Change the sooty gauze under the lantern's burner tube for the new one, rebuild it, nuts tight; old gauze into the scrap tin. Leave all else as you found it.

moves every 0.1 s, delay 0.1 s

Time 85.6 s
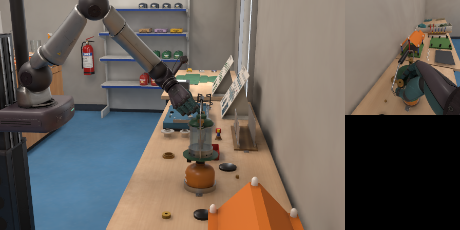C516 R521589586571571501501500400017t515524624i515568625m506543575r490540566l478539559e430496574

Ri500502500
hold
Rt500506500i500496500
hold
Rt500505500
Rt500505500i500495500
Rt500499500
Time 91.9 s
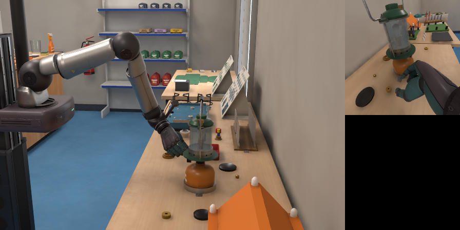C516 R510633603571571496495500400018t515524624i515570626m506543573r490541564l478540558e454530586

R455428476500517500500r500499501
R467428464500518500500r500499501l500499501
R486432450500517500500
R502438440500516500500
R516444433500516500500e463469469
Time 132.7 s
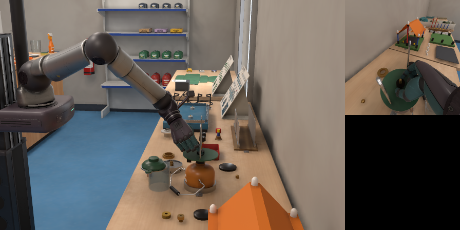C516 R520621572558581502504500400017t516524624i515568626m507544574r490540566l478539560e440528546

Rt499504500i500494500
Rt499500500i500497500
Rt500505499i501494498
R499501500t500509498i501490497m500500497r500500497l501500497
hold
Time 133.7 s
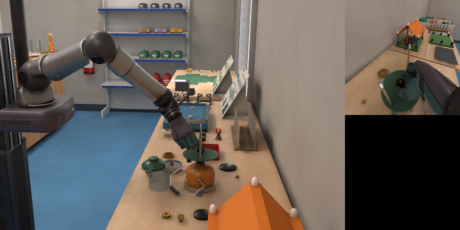C516 R520618572557582502503500400012t515527624i516564626m507544568r490540560l479540555e439527546

R482475502t500505499l500501499
R468483505m499500500r500502500l500501500
R463492514500498501500m500500501r500501501l500500501
R468499527500496501500e500494505
R487505545499492503500e514505516
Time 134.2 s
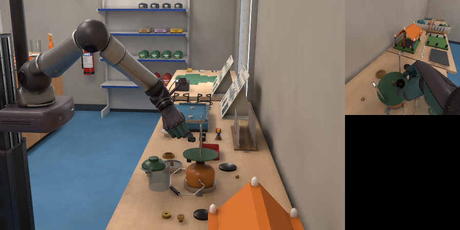C516 R510609575557582502504500400013t515526625i515564625m506544567r490541560l478541554e434519545

R505509561499489504500e526514528
R518512573499487505500e534520539
R523514578499486505500e535523545
R527517579498485504500e534527550
R529519578498484504500e530528551
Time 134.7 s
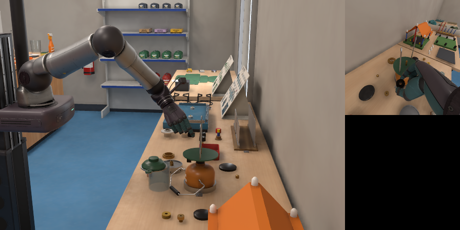C516 R514614603551586510521499402013t515526625i515564625m507544567r490541560l478540554e444524557

R532522576499485504500t501507499i501494499e527532553
R534524574499485504500t501508498i501493498e523534553
R537527573499486504500t501509498i501492498m500500499r499501499l500500499e520539556
R538529570499486504500i501491498m500500498r499501498l500501498
R535531564499487503500t501509498i501490498m500500497r500501497
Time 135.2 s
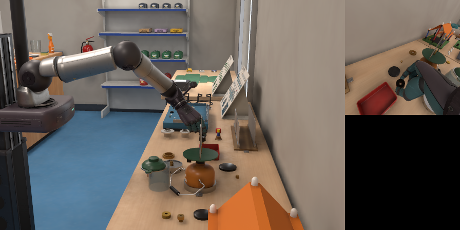C516 R529625636541589518542499409012t516527624i515564626m507544567r490542559l478541554e455537580

R530533554499489503500l500501498
R520532536m500501498r500501498
R511530519500496500500
R504520506
Rt499508498i501492498
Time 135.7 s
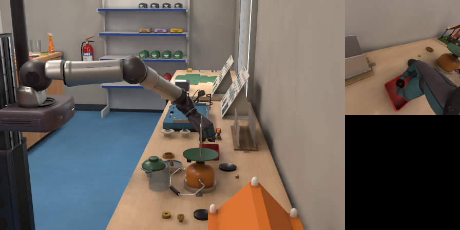C516 R539639654536591521553499415013t516527625i515563626m507545563r490543556l478542551e458553600

Rt500505499i501495499m500500501r500499501l501500501
Rm500499502r500499502l501499502
Rt500505499m499499503r500499503
Rm499499503l500499502
hold
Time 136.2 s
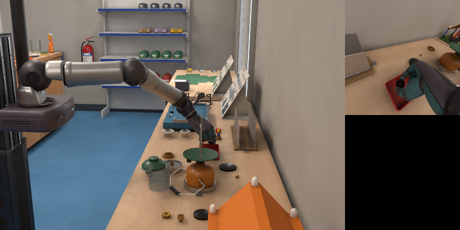C516 R539640655536591522553499415013t516526625i515564626m506544566r490542559l479541553e458555601

hold
R499499498
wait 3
R499498499
hold
hold
R499505499
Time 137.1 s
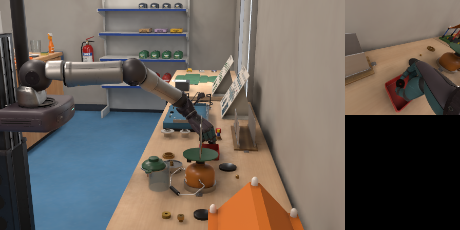C516 R539640654536591522553499415013t516526625i515564626m506544567r490542559l478540554e458555600

R499512499
R499520499
R499524500
R499522500
R499518500
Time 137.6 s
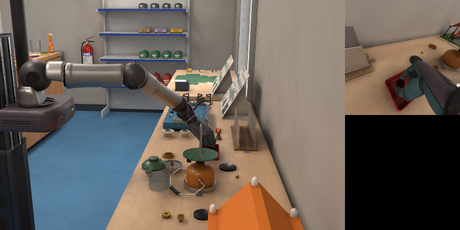C516 R539647654536591522553499415013t516526625i515564626m506544567r490542559l478540554e458559602

R499510499
hold
hold
R499499499
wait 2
R499499499500499500500t500502499i500497499
Rt499500500i500499500
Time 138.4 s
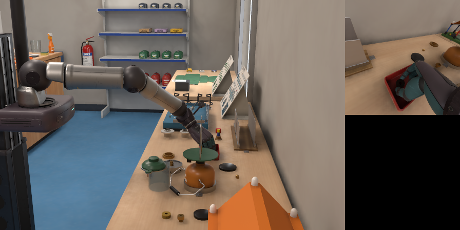C516 R539651654536591522553499415013t516526625i515564626m506544567r490542559l478540554e458562603

Rt500498500i500502500
R499498499500501500500t500496500i500504500
Rt500491500i500511499m500500502r500499502l500500501
R499496500t500495500i500509499r500500502l501499503
R499488499t500499500i500505500m500501504r500500502l501499504
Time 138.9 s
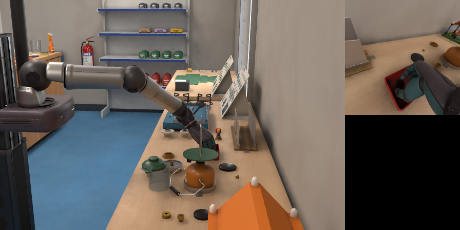C516 R539651654536591522553499415021t516521625i515569626m506544568r490542560l478540554e458562603

R498477498m500500505r500500502l501499503
R495463494i500499500r500500502l500500502
R492455488501501500500t499501500m500500502r500500502e502469478
R484453471501504499500m500500501r500500502l500500501e500463463
R476456454501507498500m500500501
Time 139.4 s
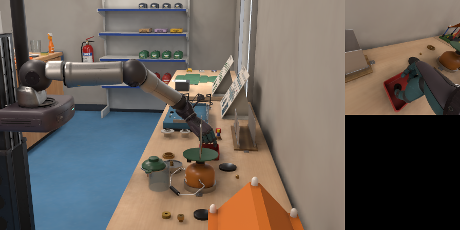C516 R538641653536591522553499415024t516520625i516574626m506544573r490541564l479539559e458554599

R469459437500509498500r500499501
R465460429500511498500r500499501
R463461424501511498500e480456438
R463461423501511498500e474457439
R463461423501512497500e468458441
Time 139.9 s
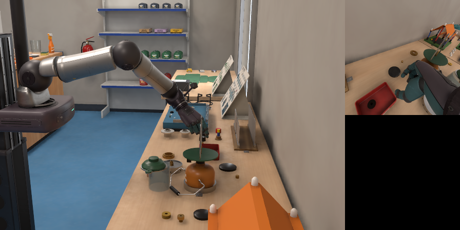C516 R526623628542589518541499409023t515520624i516574626m506543574r490540566l479539559e454535576

R462461423500512497500e462457445
R462461423501512498500e457459449
R462461423501512498500e451459451
R463463422501512498500e446461455
R462467421500512497500e442464460
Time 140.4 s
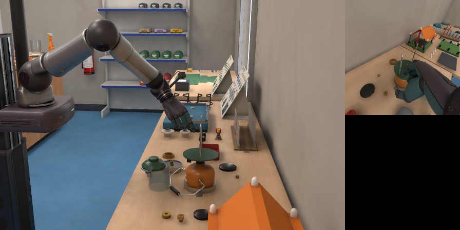C516 R511606595548587511525499403023t515520624i516574626m506543574r490540566l479539559e437517552

R463478419500512497500e442471463
R463491418501513497500e445480466
R466510419501512497500e455494468
R469527421501512497500e466507469
R473544427500511498500e479522468
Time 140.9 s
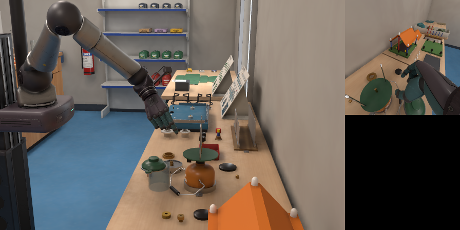C516 R495599561553585503507499400023t515520624i516574626m506543574r490540566l479539559e413505536

R476555432500511498500e489534468
R479563437500510498500e495543468
R481566441500509498500e497548470
R483567449500508498500e499551473
R486564458500506498500
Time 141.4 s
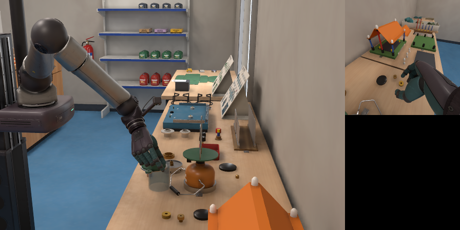C516 R486622531556583496492500400023t515520624i516574626m506543574r490540566l479539559e408519522

R491553472500504499500
R495540486
R498523495
hold
hold
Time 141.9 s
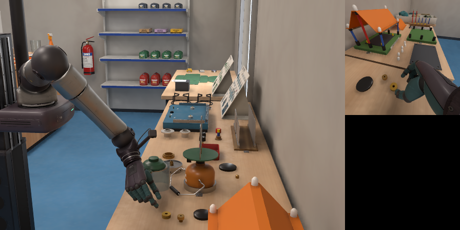C516 R482643519556582493486501401023t515520624i516574626m506543574r490540566l479539559e409536516

hold
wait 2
R500499502
hold
R500499502
hold
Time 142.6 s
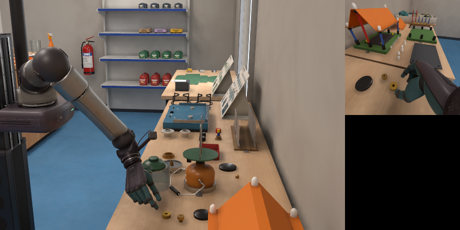C516 R482644519556582493486500401023t515520624i516574626m506543574r490540566l479539559e409536516

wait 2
R505507500
R510515500
R513520499
R513520499
R511517499e507520500
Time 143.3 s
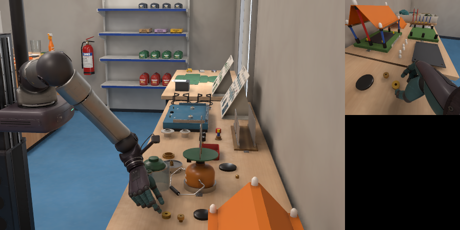C516 R485647519556582493486501401023t515520624i516574626m506543574r490540566l479539559e412540517

R509515499e507518501
R506509499
hold
R500501501
hold
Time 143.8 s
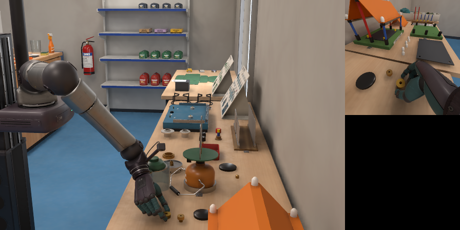C516 R489653518556582493486500401023t515520624i516574626m506543574r490540566l479539559e415546517

hold
Rt500505500i500495500
hold
Ri499495500
Rt499505500i499494500
Rt499505500
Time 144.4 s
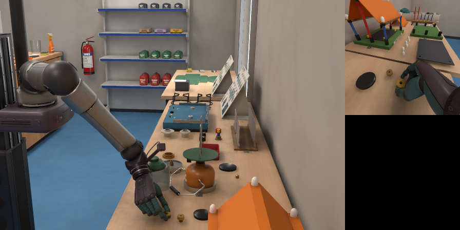C516 R489653518556582492486500401017t516525625i515570626m506543574r490540566l479539559e415546517

Rt499505500i500493500
Rt499505500i500492500
Rt499500500i500493499
Rt500504499i501492498
Rt501509497i502489496m500500497r500500497l500500498
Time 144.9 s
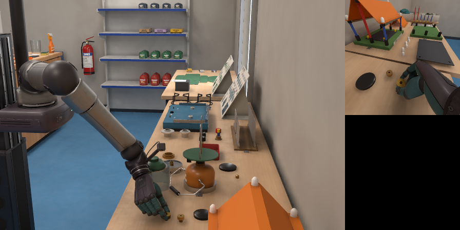C516 R489653518557582492486500401012t515528625i515566627m506543574r490540566l479539559e415546517

R499496502i501490497l501500497
R499486501m500500497r500500497
R500473503t500507498i501492498m500500497r500500497l501501497
R500463508500500499500t500505499i501495499m500500497
R502453518500499499500m500500497r500501498e494466505
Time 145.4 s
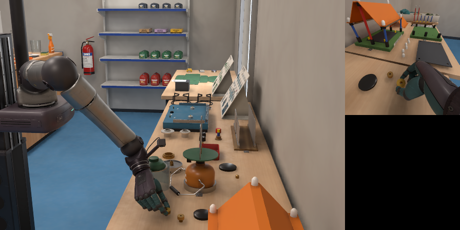C516 R489648519556582493486500401011t516528624i515565626m506544570r490540561l479540555e414543518

R504444529500498500500i500495499l500500499e495460509
R505436538500497500500
R506432543500496500500
R507432547500496500500t500507498i501493498e497452522
R507434550500495500500t500508498i501492498m500500499l500501500e498456524
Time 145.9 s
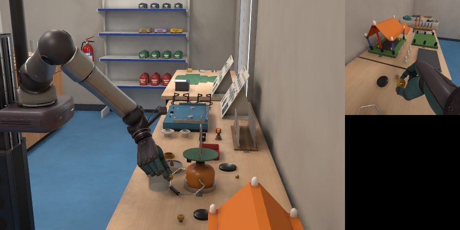C516 R492623532557582495490501401011t516528624i515565626m506544567r490541560l479540554e412525522

R508445557500495500500m500501498r499501498l500501499e506467525
R510462566500494500500t500509498i501491498m500501498l500501498e519480526
R512482572500494500500t500510498m500501498r500501498e533497528
R514500573500493500500m500500498r500501498e543510529
R521509562500494499500t500507498i501493498e544518528
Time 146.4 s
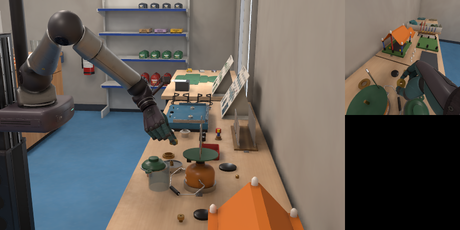C516 R496605559557582499498500400011t515529624i515565626m506545565r490542558l478541552e417512533

R532511543t500504499i501494499m500499501r500500501l500500501e539522524
R542510523500498499500m500499502r500499502e531522518
R548508507500499500500t500505499i501495499m500500503r500499502l501499502e525521514
R545507499r500499502e519519510
R534508496
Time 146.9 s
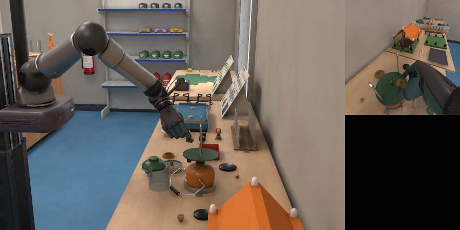C516 R512610573557582501502500400012t515528624i515565626m506544566r490542559l478541554e433521542

R520508498t501507498i501493498
R509504498t501508498i501492498r500501499
Rt500505499i500495499
hold
Rr500500501
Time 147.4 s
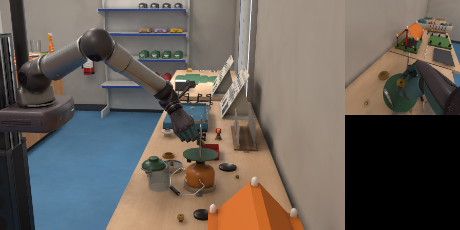C516 R520612572557582502503500400012t515528624i515566626m506544567r490542559l479540554e437525544

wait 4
R498500500
hold
hold
hold
R500500499
R501500500
R501502500
R500505500
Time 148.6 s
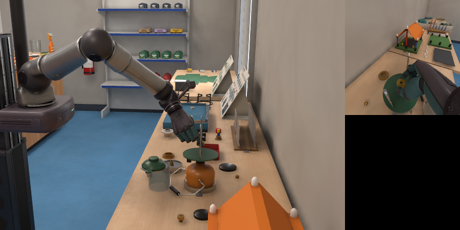C516 R520613572557582502503500400012t515528624i515566626m506544567r490542560l479540554e437525544

R499508499
R499510499
R499513500
R499516500
R499515500
